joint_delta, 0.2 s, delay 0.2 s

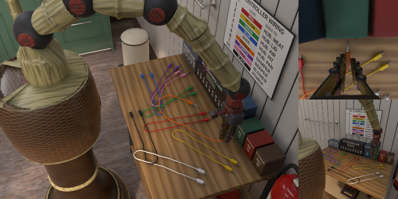R joints 24 57 27 59 0 37 -24, 673 -285 59, -1 0 -100, 1 -100 0, 12. Torso joints 409. Base. Camera 160 -952 1088, 19 68 -71, 96 -29 -3

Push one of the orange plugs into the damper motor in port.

R496512492485498507501489 B500500500
